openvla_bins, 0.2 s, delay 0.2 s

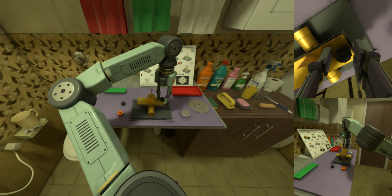R 83 -2 519, 1 76 65, 85 33 -40, 34. Base. Camera 438, 0 -76 -65

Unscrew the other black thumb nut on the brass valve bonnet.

128 128 128 130 195 185 72 128 128 128
